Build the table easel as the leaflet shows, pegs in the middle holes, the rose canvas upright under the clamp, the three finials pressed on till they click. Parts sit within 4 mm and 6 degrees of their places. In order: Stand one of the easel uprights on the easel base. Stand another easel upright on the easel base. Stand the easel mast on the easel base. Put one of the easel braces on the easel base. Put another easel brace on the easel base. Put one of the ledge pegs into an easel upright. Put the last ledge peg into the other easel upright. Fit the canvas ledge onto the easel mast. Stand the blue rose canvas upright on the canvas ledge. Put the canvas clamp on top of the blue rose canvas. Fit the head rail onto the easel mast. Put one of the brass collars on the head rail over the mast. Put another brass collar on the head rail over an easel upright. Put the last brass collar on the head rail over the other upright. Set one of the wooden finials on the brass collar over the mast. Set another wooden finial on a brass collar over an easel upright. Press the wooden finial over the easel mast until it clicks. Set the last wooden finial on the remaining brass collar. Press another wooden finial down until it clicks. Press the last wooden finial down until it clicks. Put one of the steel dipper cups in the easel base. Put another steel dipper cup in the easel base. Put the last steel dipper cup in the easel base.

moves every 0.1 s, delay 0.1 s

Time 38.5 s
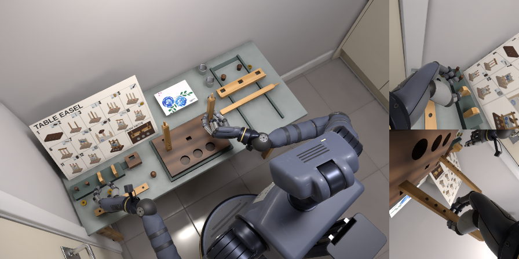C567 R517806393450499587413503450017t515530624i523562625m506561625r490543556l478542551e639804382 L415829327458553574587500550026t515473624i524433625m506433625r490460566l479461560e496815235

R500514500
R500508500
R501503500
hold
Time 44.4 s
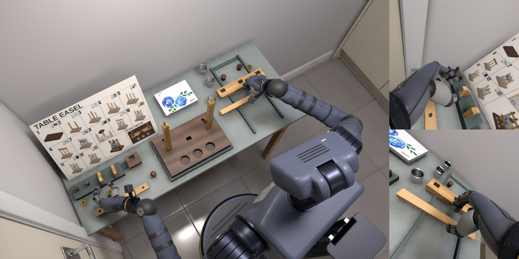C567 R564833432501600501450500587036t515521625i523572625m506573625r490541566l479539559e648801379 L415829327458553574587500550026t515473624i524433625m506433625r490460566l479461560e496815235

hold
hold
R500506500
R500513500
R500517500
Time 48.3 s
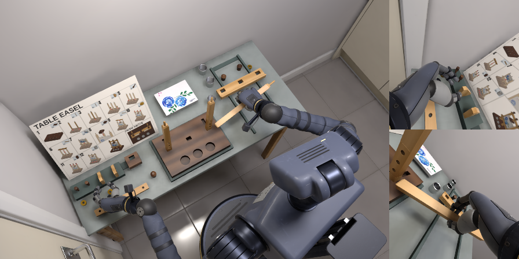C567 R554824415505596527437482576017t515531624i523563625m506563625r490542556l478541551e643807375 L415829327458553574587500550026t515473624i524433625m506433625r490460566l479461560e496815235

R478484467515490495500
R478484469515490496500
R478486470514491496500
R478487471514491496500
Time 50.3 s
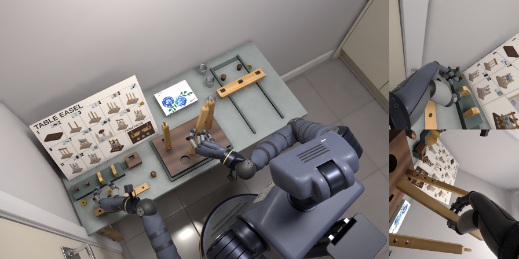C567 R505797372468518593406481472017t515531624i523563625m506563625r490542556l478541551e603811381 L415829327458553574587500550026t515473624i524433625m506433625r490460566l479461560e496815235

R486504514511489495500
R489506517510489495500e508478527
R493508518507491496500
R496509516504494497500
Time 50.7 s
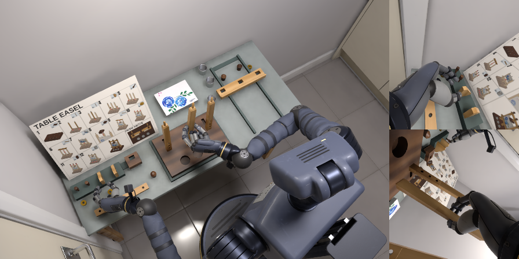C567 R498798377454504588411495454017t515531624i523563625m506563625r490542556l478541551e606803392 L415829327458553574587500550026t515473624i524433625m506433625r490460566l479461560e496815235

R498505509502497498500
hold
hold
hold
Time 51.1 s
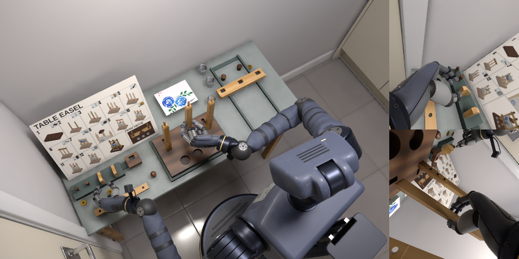C567 R497801381449502586414500449017t515531624i523563625m506563625r490542556l478541551e608800396 L415829327458553574587500550026t515473624i524433625m506433625r490460566l479461560e496815235

hold
R501503499502501500500 L497504505
R501505497504501499500 L494508511
R500504498 L493510513
L493510513
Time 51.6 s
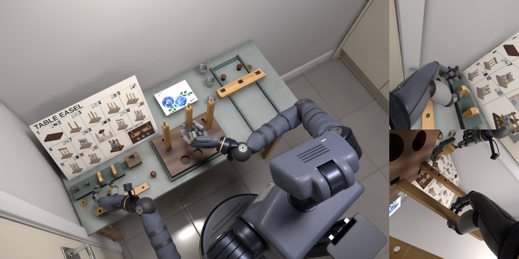C567 R497802381450500586414502450017t515531624i523563625m506563625r490542556l478541551e608801395 L414831330458553574587500550026t515473624i524433625m506433625r490460566l479461560e496816238

L493508513e494501512
L494507510
L497504505
L500501502
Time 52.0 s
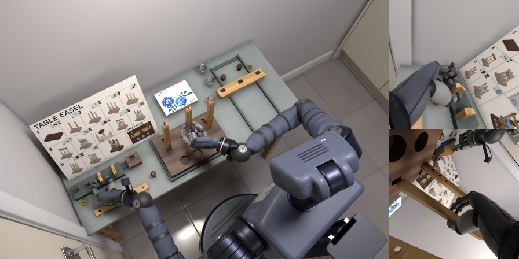C567 R497802381450500586414502450017t515531624i523563625m506563625r490542556l478541551e608801395 L411835335458553574587500550026t515473624i524433625m506433625r490460566l479461560e494817244

R501500500
Lt500496500i500504500m500505500
Lt500495500
Lt500495500i500505500m500506500
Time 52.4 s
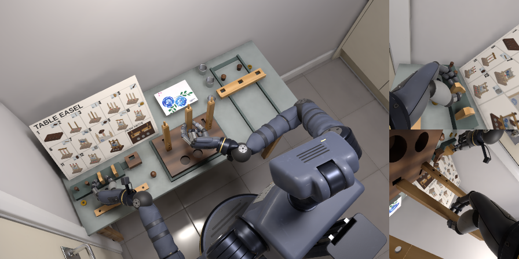C567 R497802381450500586414502450017t515531624i523563625m506563625r490542556l478541551e608801395 L411835336458553574587500550024t515473624i524433625m506434626r490460566l479461560e494817244

Lt500496500i500505500m500506500
Lt500496500i500505500m500506500
Lt500496500i500505500m500506500
Lt500498500i500505500m500501499
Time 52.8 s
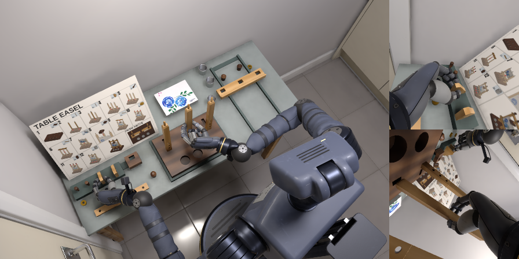C567 R497802381450500586414502450017t515531624i523563625m506563625r490542556l478541551e608801395 L411835336458553574587500550012t515467624i524440625m506441626r490460566l479461560e494817244

Lt500501500i500505500
Lt500498500i500501500m500503499
Lt501489497i499503498m500507498r500500499l500500499
Lt502480493i498506497m500510496r500500497l501500497
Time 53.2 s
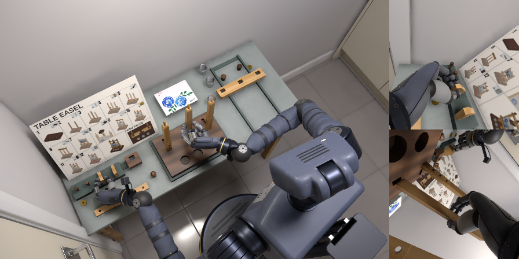C567 R497802381450500586414502450017t515531624i523563625m506563625r490542556l478541551e608801395 L411835336458553574587500550010t515468625i524444626m506443625r490460566l479461560e494817244

Lt502476491i498509496m499511495
L500500500t502478491r500500497l501499497
Lt502479492i498510496m499512494r500500497l501500497
Ll500500498
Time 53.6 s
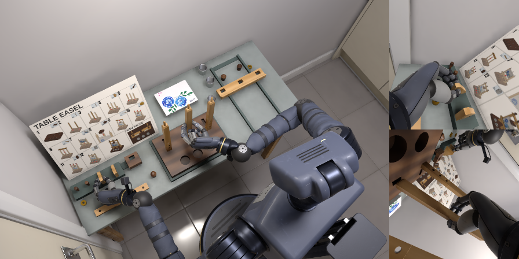C567 R497802381450500586414502450017t515531624i523563625m506563625r490542556l478541551e608801395 L410835336458553574587500550007t515465624i524443625m506443626r490460563l479461557e494817244

Lr500500497l500500498
hold
Lr500499497l500499498
R500503500
R500506500t500521493i498490497m500490496r500501500l500501500
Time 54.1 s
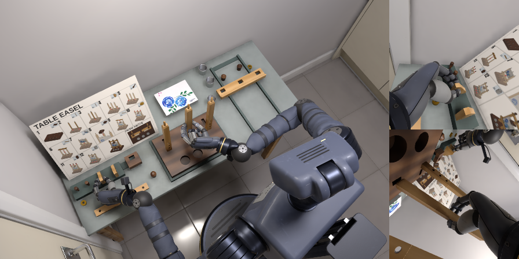C567 R497802381450500586414502450017t515531624i523563625m506563625r490542556l478541551e608801395 L410836336458553573587500550007t515465624i524443625m507444626r490460559l479460553e494817244

R500507500500501500500 Lr499499499l500499499
R500506500
hold
R501501500 Li498509497r500499499l500499499
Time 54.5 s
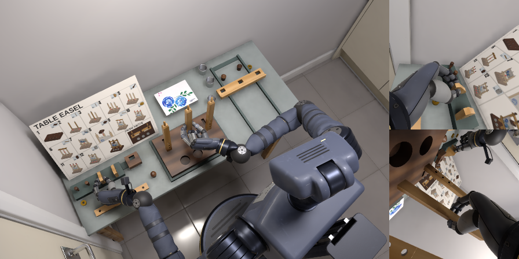C567 R497805381450500587413502450017t515531624i523563625m506563625r490543556l478542551e608802394 L410836335458553573587500550007t515465624i524443625m507444626r490459557l478459552e494817244

hold
hold
R500507500
R500514500
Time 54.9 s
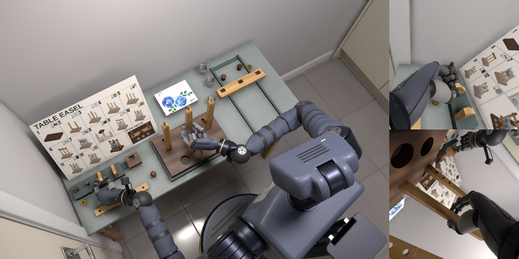C567 R497805381450500587413502450017t515531624i523563625m506563625r490543556l478542551e609802394 L410835335458553574587500550007t515465624i523443625m507443626r490458556l478458551e494817244

R500516500
R500514500
R500509499
Lm498513493r500499499
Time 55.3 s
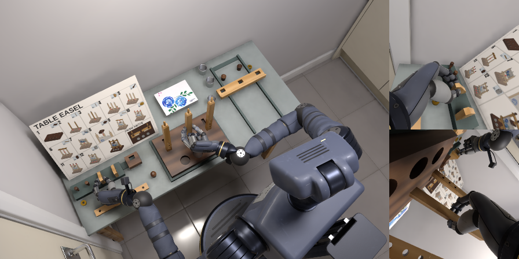C567 R497812381450500587413502450017t515531624i523563625m506563625r490543556l478542551e610804392 L410835336458553573587500550007t515465624i523443625m507443626r490458556l478458551e494817244

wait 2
Rt501511497i500495499m500495498
Rt501500500i501500500m500499500
Rt500499500i500501500m500501500
Rt500498500i499503500m500503500
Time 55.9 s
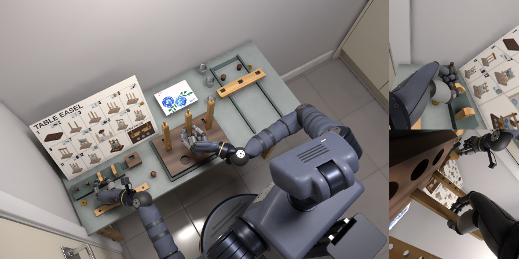C567 R497812380450500587413502450018t514530625i523564625m506563626r490543556l478542551e610804392 L410835335458553574587500550007t515465624i523443625m505444625r490457556l478458551e494817244

Rt500497500i499504500m500504500
Rt500492500i500508500m500508500r500499502l500499501
Rt501492500i501507500m500508500r500499504l501497503
Rl501498506 Lt501480493
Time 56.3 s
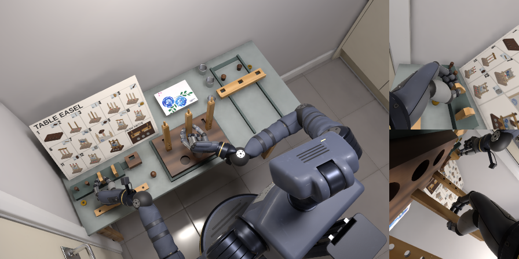C567 R497812381450500587413502450027t514526625i522568625m506568626r490542557l478542551e610804392 L410835336458553574587500550007t515465624i523443625m505444625r490457556l478458551e494817244

Rm500502500r500499506l501498505
Rr500499505l500500502
Ri501500500r500499505l500500502
Rr500500502
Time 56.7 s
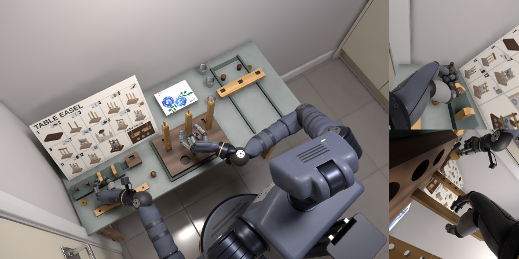C567 R497812381450500587413502450038t515520625i523573625m506574626r490541562l479539556e610804392 L410835336458553574587500550007t515465624i523443625m505444625r490457556l478458551e494817244

Rr500500501 L500495500
Rr500500501l501500502 L500486500
L502476499501501500500
L507470497502503500500
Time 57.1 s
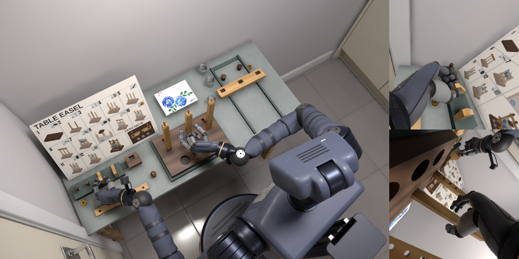C567 R497812381450500587413502450038t515520625i524573625m506573626r490540566l478539558e610804392 L410833336458553574587500550007t515465624i523443625m505444625r490457556l478458551e493817244

R503500496 L516468497504506501500e496493481
R508500487 L528470497506509501500e501492473
R512500481t500506500i500495500m500494500 L539476499507512501500e508493471
R513499478499500500500 L546484504506514501500e513494473
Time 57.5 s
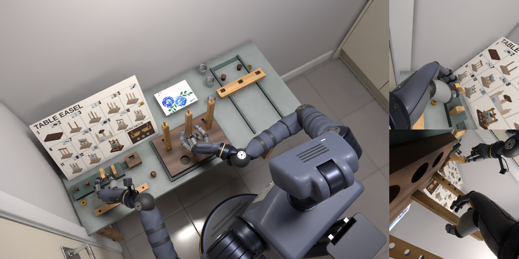C567 R498812378450500587413502450038t515520625i524573625m506573626r490540566l479539559e611805391 L418819335464548580591498542007t515465624i523443625m505444625r490457556l478458551e492814236

R511499482495500500500i500495500 L549492508505514500500e514495478
R507498490490501500500t500506499m500497499r500500499 L549497509504514500500e514496481
R504498496486502500500t500501500m500499500 L548500510504514501500e513497483
R503498499483503500500 L549501512503515501500
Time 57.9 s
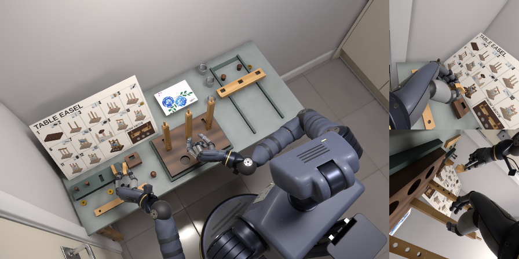C567 R503812371451507587413498451026t515527624i524567625m506567625r490540566l479539559e612807388 L440814337481542589597496522007t515465624i523443625m505444625r490457556l478458551e498812226

R502498501482503500500e499500500 L549502513502515501500
R501498501482503500500 L548503513502515501500t500479492
R501498502482504500500 L548504513501516501500
R501498501482504500500 L548502512501516501500e498495493
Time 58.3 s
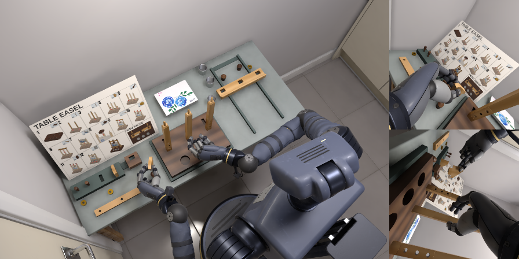C567 R504812371454530584411486457025t515527625i524567625m506567626r490540566l479539559e612808387 L462815343501538592600497500007t515465624i523443625m505444625r490457556l478458551e503811221

R501498501483504500500 L548501511501517501500
R501498501483505500500 L548500512501517501500
R501498501482505500500 L546498511500517501500
R501498501482505500500 L543496510500516501500e484496503
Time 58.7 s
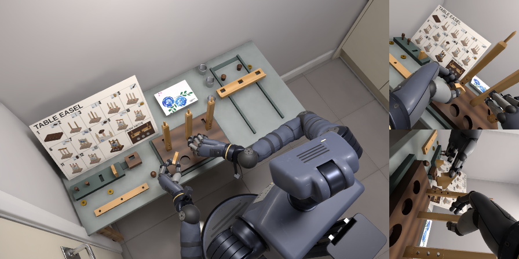C567 R505812371460551576408475468025t515527625i524567625m506567626r490540566l479539559e611809386 L485816348523537590597499475007t514465624i523443625m505444625r490457556l478458551e503810220

R500498501483506500500 L536496508500513501500e486498504
R500498500483506500500 L527496505500509501500e492500504
R501498499483506500500 L516497503501505501500e496500503
R501497499483506499500 L507498501501502500500e498500501
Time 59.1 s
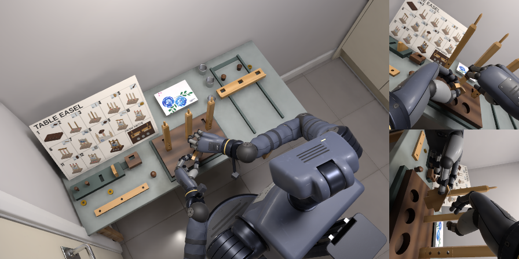C567 R505812371466570562406469484025t515527625i524567625m506567626r490540566l479539559e610810384 L501814352539538584590501457007t514465624i523443625m505444625r490457556l478458551e498809222

R501497499483507498500 Le499500500
R501496499484507498500
R501496498484507498500e491502496
R501496497484507498500e490502495
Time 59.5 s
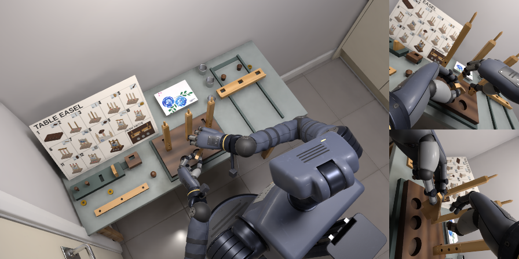C567 R506811370473585545405469502025t515527625i524567625m506567626r490540566l479539559e606811382 L503814352541537583590501456007t514465624i523443625m505444625r490457556l478458551e498809222

R501496497484508498500e489503493
R501496496484508498500e487504492
R501495496484508497500
R501494495484508497500
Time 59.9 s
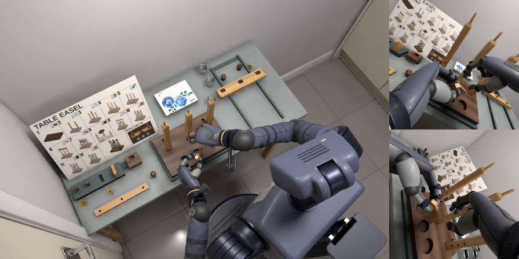C567 R507810367479595525405474520025t515527625i524567625m506567626r490540566l479539559e602813379 L503814352541537583590501456007t514465624i523443625m505444625r490457556l478458551e498809222

R501494495484508496500
R502494494484508496500
R502494493485508496500e484500493
R501495493487508496500e485496501
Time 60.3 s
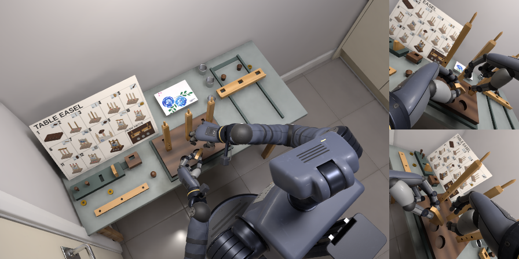C567 R507808364486599503408486536025t515527625i524567625m506567626r490540566l479539559e595814375 L503814352541537583590501456007t514465624i523443625m505444625r490457556l478458551e498809222

R501496494489507496500e489494506
R501500495491505497500e494495505
R500501496495503498500e497498503
R500501498
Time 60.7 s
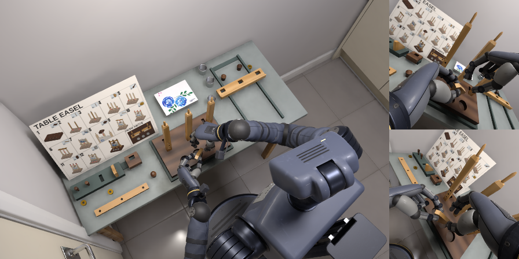C567 R508806360491599486412499547025t515527625i524567625m506567626r490540566l479539559e591813376 L503814352541537583590501456007t514465624i523443625m505444625r490457556l478458551e498809222

hold
hold
R500507501499497501500
R499513501499495501500
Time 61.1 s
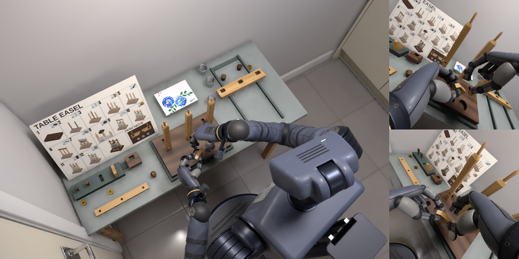C567 R508807360492599485412500548025t515527625i524567625m506567626r490540566l479539559e590813376 L503814352541537583590501456007t514465624i523443625m505444625r490457556l478458551e498809222

R499516500499496501500
R498516499
R499515498500499501500
R499513498
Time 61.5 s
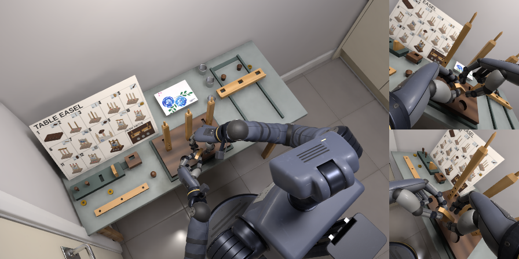C567 R507813360492598483410500543025t515527625i524567625m506567626r490540566l479539559e596814375 L503814352541537583590501456007t514465624i523443625m505444625r490457556l478458551e498809222

hold
R500502499
hold
Rt500505500i500495500m500494500
L500500500
